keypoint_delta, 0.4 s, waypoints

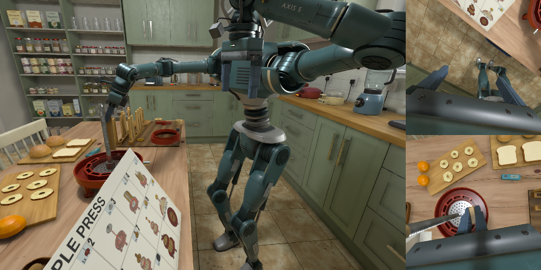R -397 234 788, -45 88 -12, -26 0 97, 10. L 93 71 527, 0 100 0, -44 0 90, 110. Base. Camera 490, 1 35 93, 100 -2 0

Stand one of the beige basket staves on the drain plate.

R499511500499501507503501490 L500500500 B500500500
